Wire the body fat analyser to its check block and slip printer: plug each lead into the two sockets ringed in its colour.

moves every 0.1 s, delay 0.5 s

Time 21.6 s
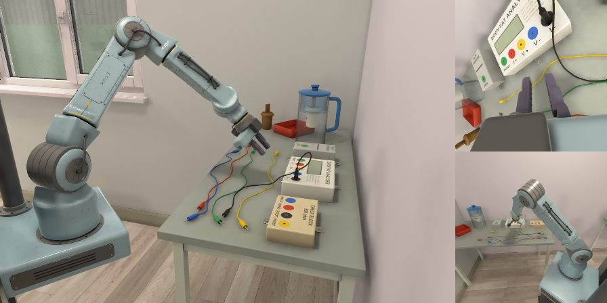C521 R532598509566575496445545430021e432511504

R493501521518505501500
R493501521517505501500
R492501521518506502500
R492501521517507503500
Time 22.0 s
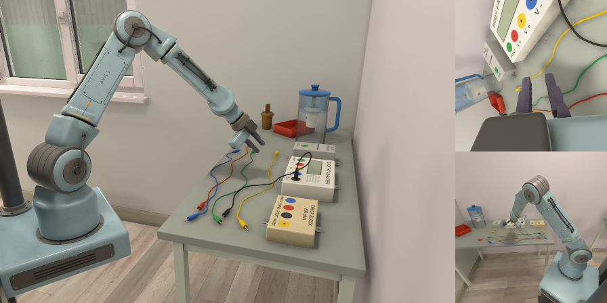C521 R528599519566575512439561450021e435508497

R492501521516508504500
R493502521515508506500
R492502521515509507500
R492501521515509507500
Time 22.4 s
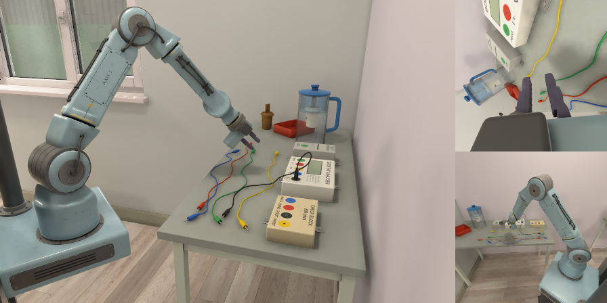C521 R525599528566571526434571474021e439505490

R492501522515510507500
R493502519514510507500
R491502521513509508500
R492502520513510509500
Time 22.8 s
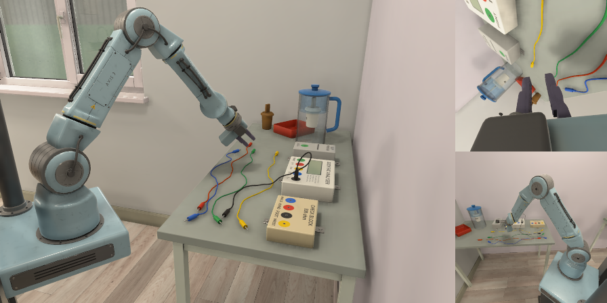C521 R522600537564569533426568500021e441506488

R492502520513510510500
R492502520512510510500
R492502519512510510500
R491503520512510510500
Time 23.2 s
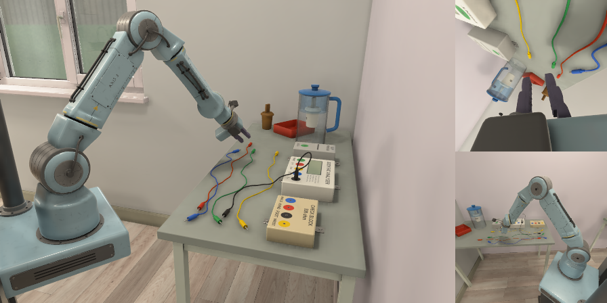C521 R518601546562569539421556525021e443507489

R492506519512510510500
R491512519512510510500e507509507
R492518518511510510500e513512505
R491522517510509509500e520515501
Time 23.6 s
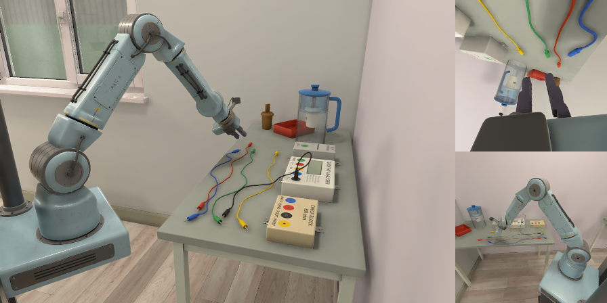C521 R514602555557570542420537547021e443509492

R493522514510508508500e522515499
R494516511508506506500e517512499
R496510507504503503500
R498504503502501501500
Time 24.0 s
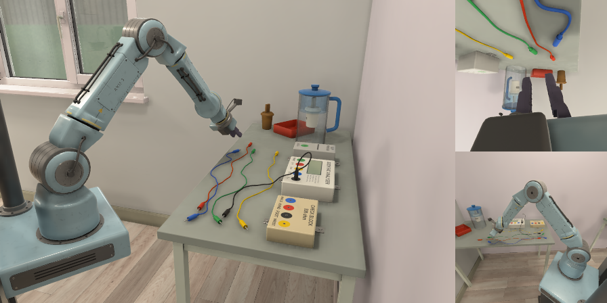C521 R510607564553571546425515564021e446513495

hold
hold
hold
R500500500
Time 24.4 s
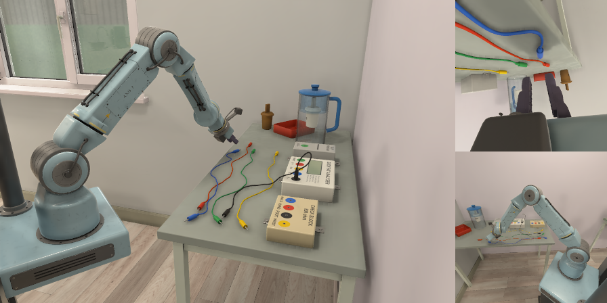C521 R507614569551571549431500572021e453518495

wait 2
R501504503
R502509506500501500500
R504515509
R505518510
R504517508500501500500
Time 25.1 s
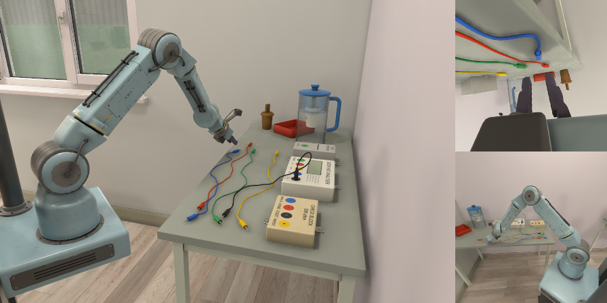C521 R507614569551570549431500572021e454518494

R502515505
R501510503
R501507502
hold
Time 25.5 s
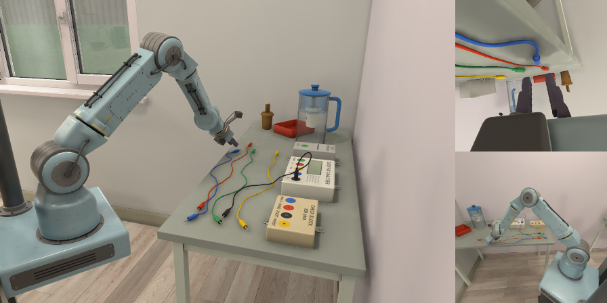C521 R509619572552571549432500573021e456524498

hold
hold
R500500500500500500479
hold
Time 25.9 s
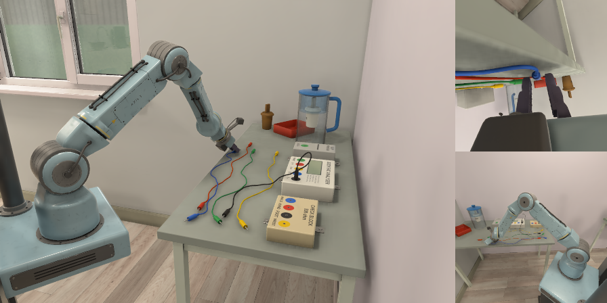C521 R510625574552571548432500574021e458528500

hold
hold
hold
hold
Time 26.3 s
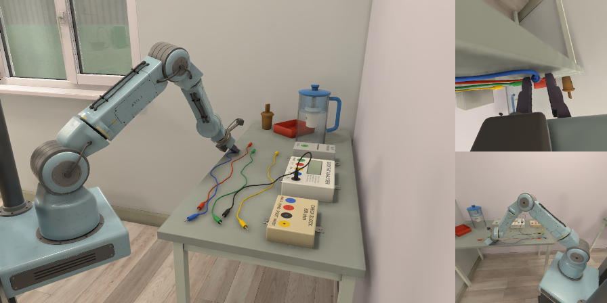C521 R510625574552571548432500573021e459528501

hold
hold
R500494500499498499500
R500486500497495498500
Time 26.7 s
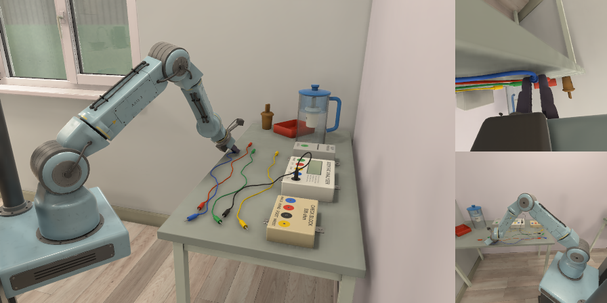C521 R510625574552571548432500574011e459528501

R499475499496491497500
R500466498494488496500
R502468492493486496500
R504474489492485495500
R509482482492484494500
R509489480492484495500
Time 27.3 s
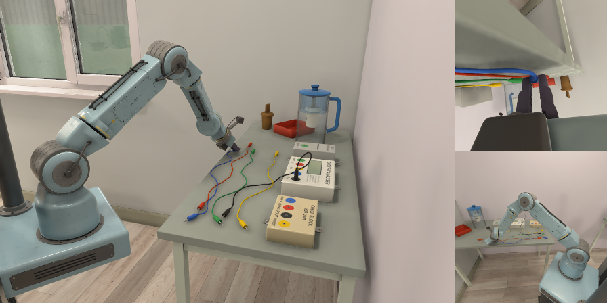C521 R510621574551571549428503570011e455524499

R511493477492484495500
R509493478492484494500
R510493476492483494500
R509493477492484495500
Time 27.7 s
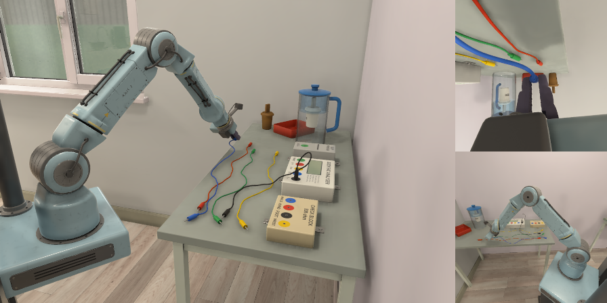C521 R511608570545573552416516551011e451516494

R510493477491485495500
R510493477490485495500
R510493476490485495500
R510493476489486495500
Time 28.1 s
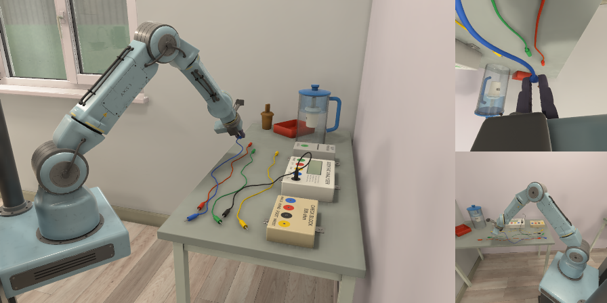C521 R515605560538575554408528526011e455513484

R510493476487488495500
R510493476486489494500
R511493475485491494500
R512493474484493494500
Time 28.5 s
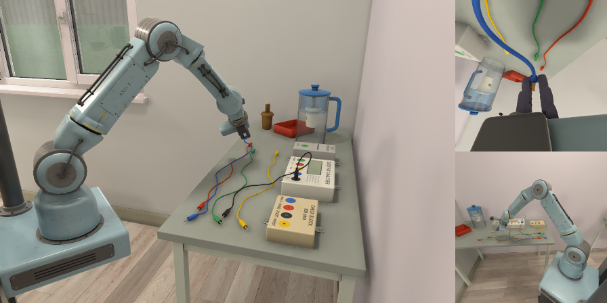C521 R520601550531580551407537498011e457511477

R512495476483493495500
R513496476483493494500
R514498476483493494500
R514498475483493494500e499502507
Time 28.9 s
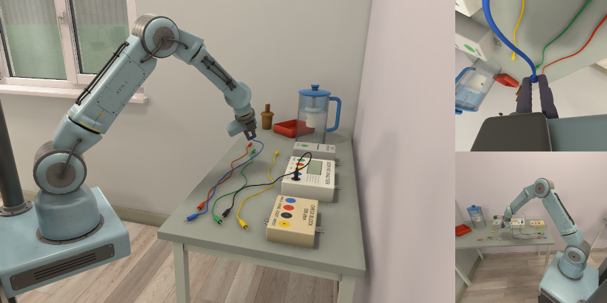C521 R524598539530586541413543473011e454509477

R514498476484493494500e500503506
R514498476483493494500e499504508
R514498477483493494500e499504510
R515498476484493494500
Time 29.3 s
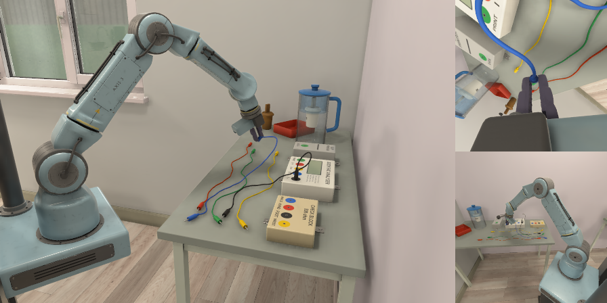C521 R531596527535592519423540451011e451509482

R515497476483493494500
R515497476483493494500
R515500477484493494500
R515503479484494495500
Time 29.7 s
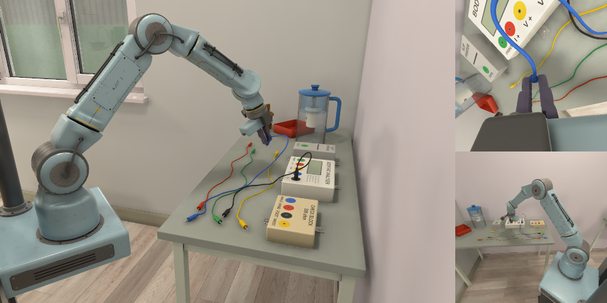C521 R536595517541591503431533435011e451510484

R515509482485494495500
R515515486486494495500
R515520489488495495500
R513521493490495496500
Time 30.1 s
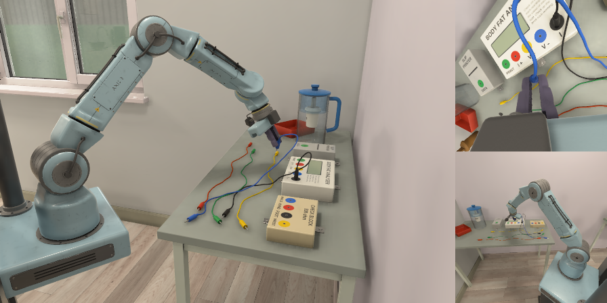C521 R543594507550585486442521421011e451512489

R510516495493497497500
R506510497496498498500
R502504499498499499500
R500501499
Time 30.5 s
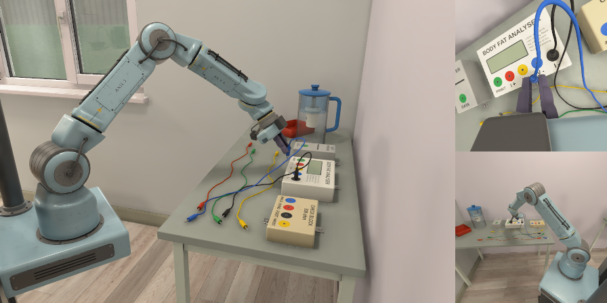C521 R550599499558577473451506413011e453519496

hold
hold
hold
hold
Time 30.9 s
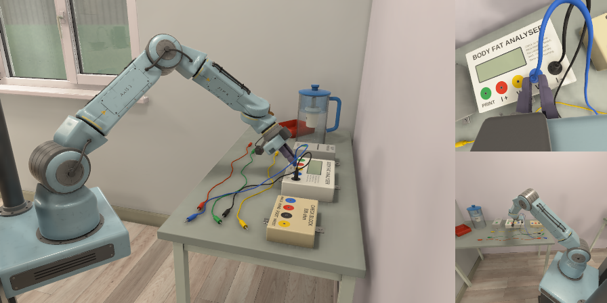C521 R554605497562572469455500410011e454524501

hold
R503502499499500501500
R506503498
R506503497
R503502498
R501503500
R501504500
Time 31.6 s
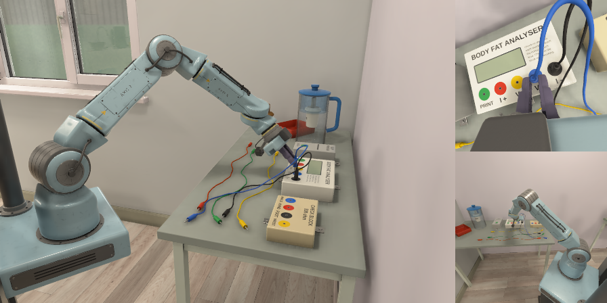C521 R554605497562572469455500411011e455524501

R500505500
R500505500
R500504500
R500502500
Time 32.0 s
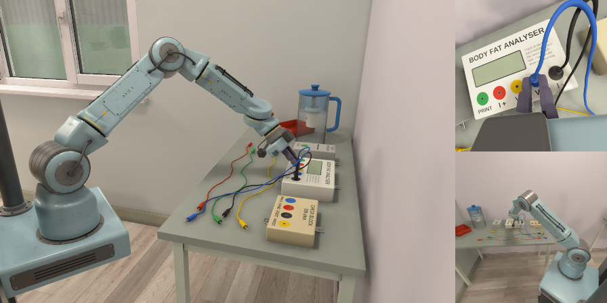C521 R556607496562572468455499411011e457526500

hold
hold
R500507500
R500513500
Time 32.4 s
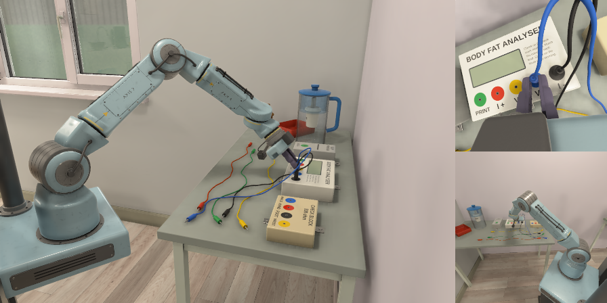C521 R556609496562572468455499411011e457527501

R500516500
R500518500500500501500
R500519500
R500516500
R500516500
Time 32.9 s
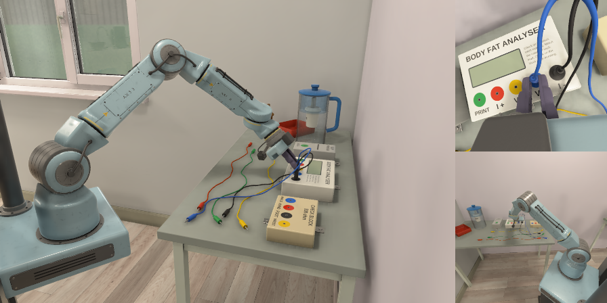C521 R556610496562572468455499410011e457528502

R500515500
R500509500
R500503500
R500500500
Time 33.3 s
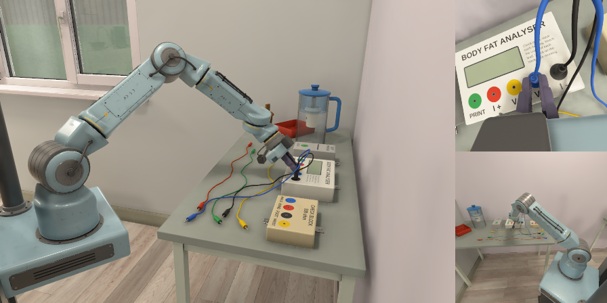C521 R556611496563570468455499411011e457530504

R500498500
hold
R500497500
hold
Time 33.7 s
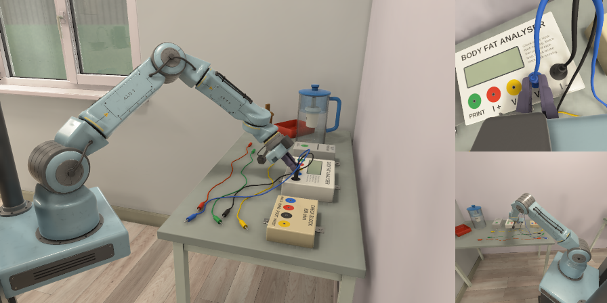C521 R556612496563571467455499411011e457529503

hold
R500499500500500500510
R500500500
R501500501
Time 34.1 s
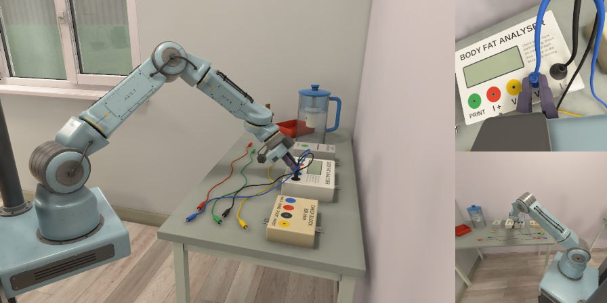C521 R556612496562572468455498411011e457529502

hold
hold
hold
hold
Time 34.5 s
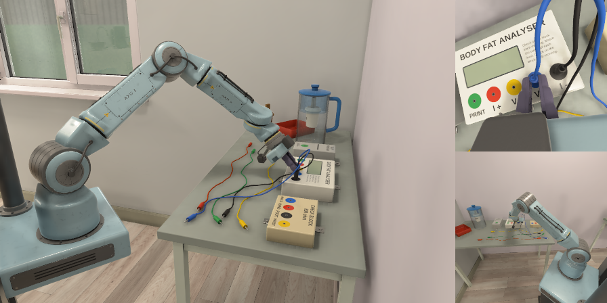C521 R556611496562572468455499410014e458528502

hold
R496496502500501500500
R491491505502502501500
R483481510504502501500
R478474513505503502500
R475472517507505503500
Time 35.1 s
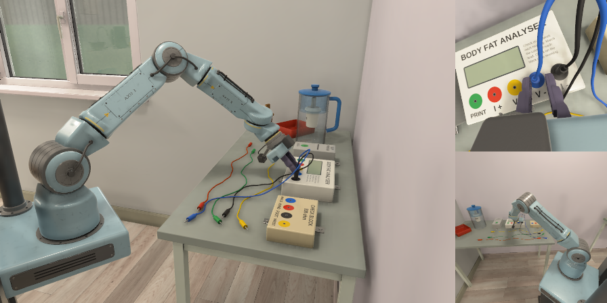C521 R556611497562572468455498411021e458529502

R477475519509507504500
R484483520511508505500
R491492521513509505500
R498499521514510505500
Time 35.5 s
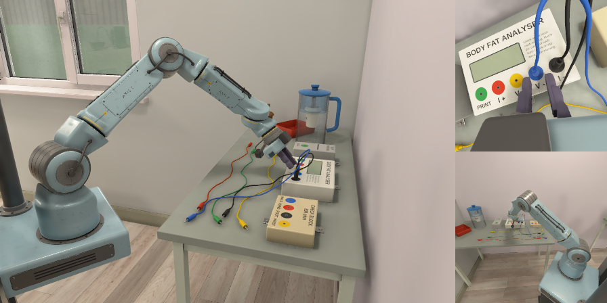C521 R551605500560574469453501412021e452521500

R500502521514510506500
R502504520514510506500
R502503521515510506500
R501503522515510506500
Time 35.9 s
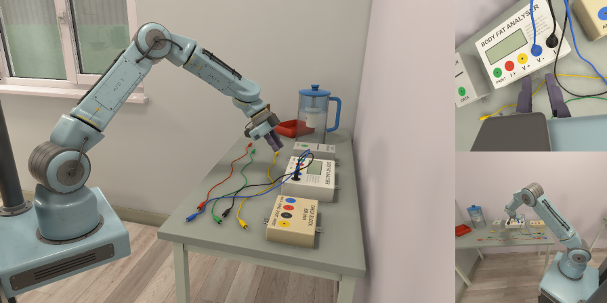C521 R542596508552582475443511418021e448515496

R502503522516511506500e514507492
R502503522515510506500e514507492
R502502521515510506500
R501502521515510506500
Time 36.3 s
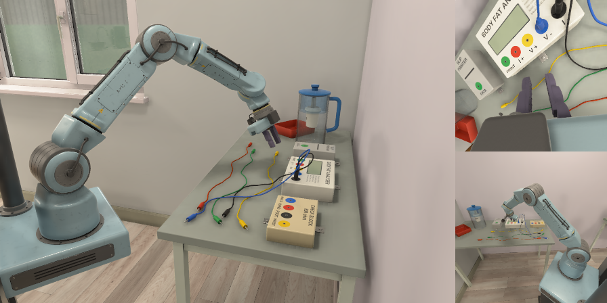C521 R542597517541590485430521432021e453518494

R502502522515510506500
R502502522515510505500
R502502522515511505500
R502502521515511506500
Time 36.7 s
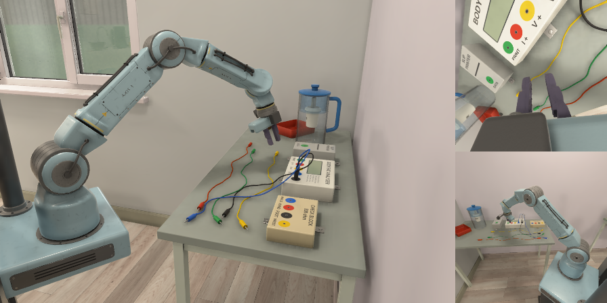C521 R543598527531595501418527450021e459521491

R502502522515510506500
R502502522515510506500
R503500522515510505500
R503501521515510505500
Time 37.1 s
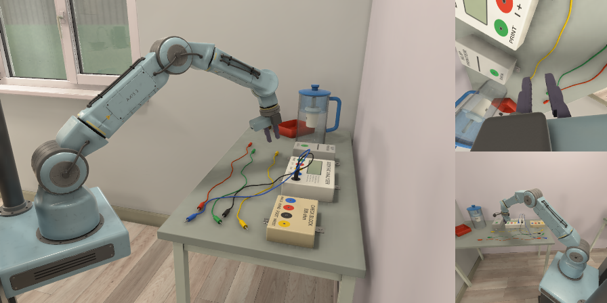C521 R543599537524595518409529471021e463524490

R503502521515510506500
R504505520514510506500
R506510518514509505500
R508517515514509505500
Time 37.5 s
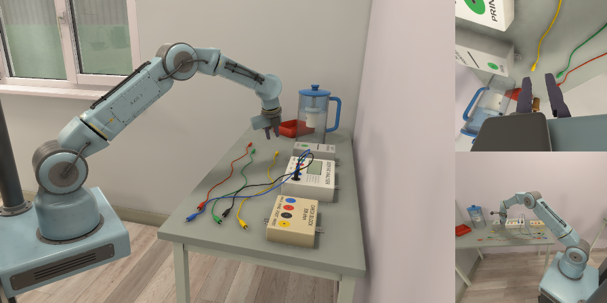C521 R544599547520591536403524493021e467528489

R511522511513509505500
R511524509512508504500
R510522507510507503500
R507515505507505502500
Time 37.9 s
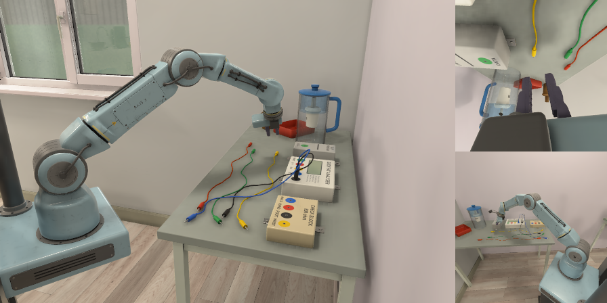C521 R546601556519583552402514513021e471532488

R504509504505503501500
R502505501
hold
hold
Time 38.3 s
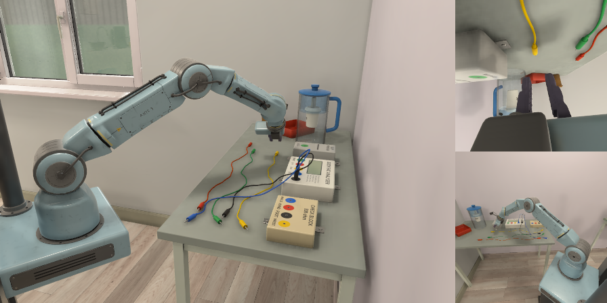C521 R550611561521574564404503528021e478541486

hold
hold
R500504504
R500509508
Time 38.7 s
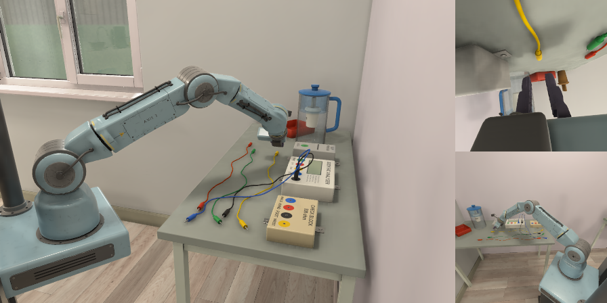C521 R552614562523571567405500532021e480543485

R499515511
R499518512
R500518511
R499517508
R500511504
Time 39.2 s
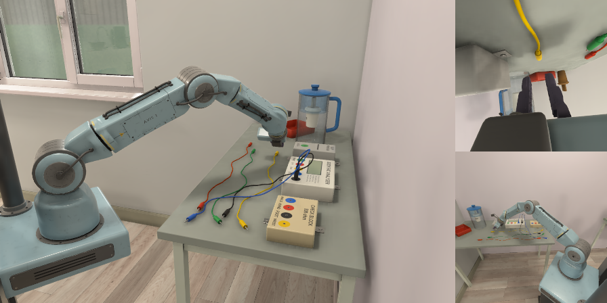C521 R552615563523571567405500532021e480545486

R500507501
hold
hold
hold
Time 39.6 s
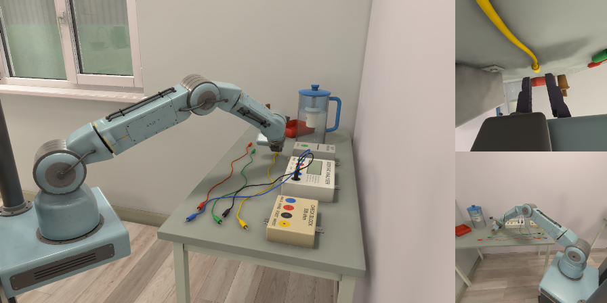C521 R552623568523571567405500532021e481551490

R500500500500500501479
hold
R500500500500500500500
hold
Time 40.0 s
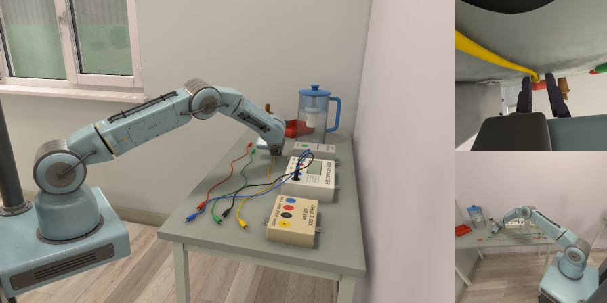C521 R551625569523571567405500532021e481553490

R500500500
hold
hold
hold
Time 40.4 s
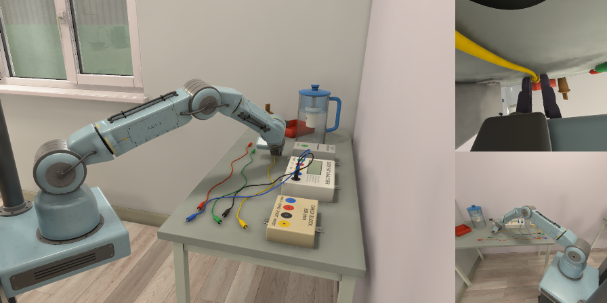C521 R551625569522571567405500532012e481553490

R499494500498499499500
R498487500496497498500
R496475500492495497500
R494467498489492496500
R494467493487491495500
R496475487485490494500
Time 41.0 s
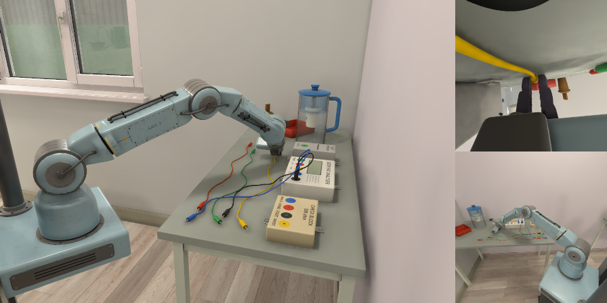C521 R551625569522571567405500532011e481552491

R496482483485490494500
R496487479485490494500
R497492476485490495500
R498492476485490495500
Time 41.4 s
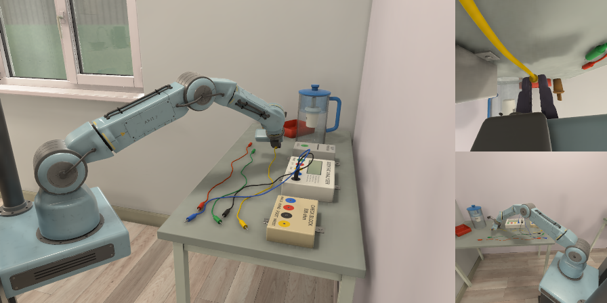C521 R549614568520578559403509521011e475544495

R498492476484489494500
R497491477485489494500
R497492477485490494500
R498491476485490494500
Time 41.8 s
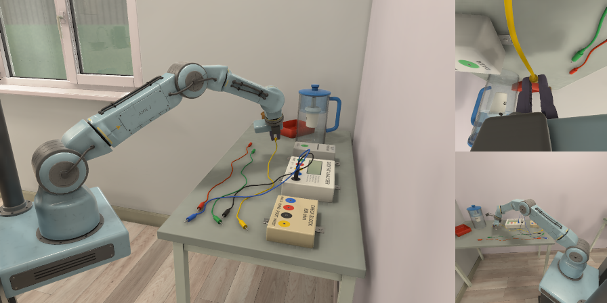C521 R548606560520588544402521503011e470538496

R498491477485490494500
R499491476485490494500e491488498
R499492476485490494500
R500493476485490494500
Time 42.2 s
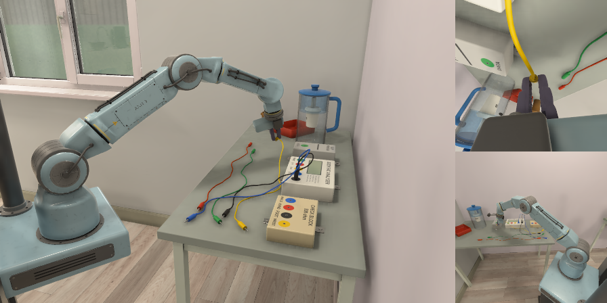C521 R547603549522594527406528481011e466533496

R500494477485490495500
R502495475485490494500
R503496475485490494500
R503496475485490494500
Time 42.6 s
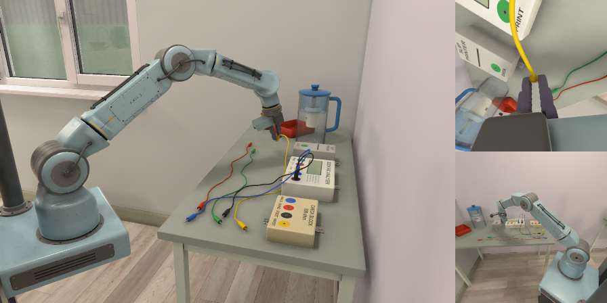C521 R546599538529595509414530460011e462527495

R504496475485490494500
R504496475485490494500
R505498476485490494500
R506501478486490494500
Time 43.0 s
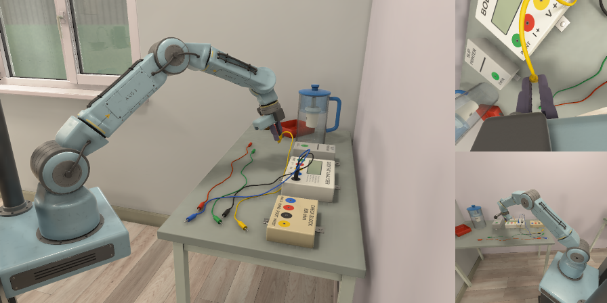C521 R547596527537593493424526440011e458523496

R508508483487491495500
R511515486487492495500
R513520490489493495500
R513521492491494496500
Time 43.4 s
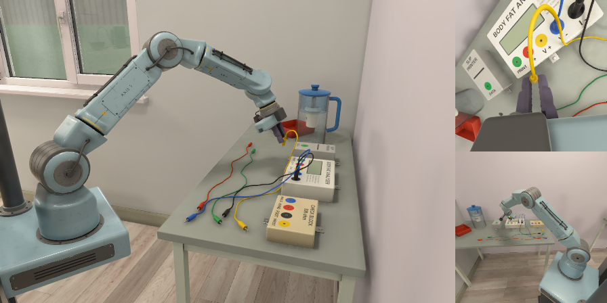C521 R549595516548586480437517424011e454520497

R510517495494495497500
R506510497496497498500
R502504499
hold
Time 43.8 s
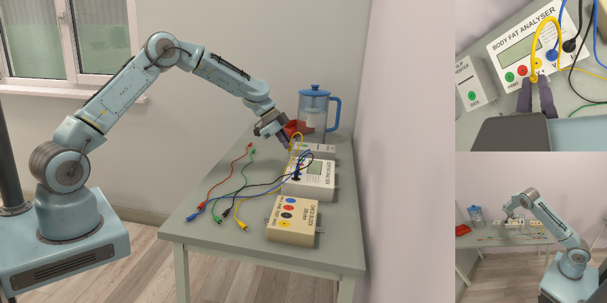C521 R553599509558576471449505414011e454525502

hold
hold
hold
hold
